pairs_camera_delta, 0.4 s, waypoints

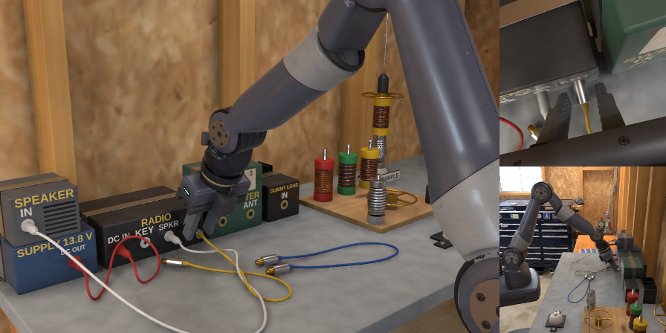R -88 109 970, -31 74 59, 78 -15 61, 31. Camera 1256, 0 -97 -26

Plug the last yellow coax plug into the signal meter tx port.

position x=+1 y=-15 z=-23 rotation rx=+0.0 ry=-3.7 rz=-1.0 grip=-3
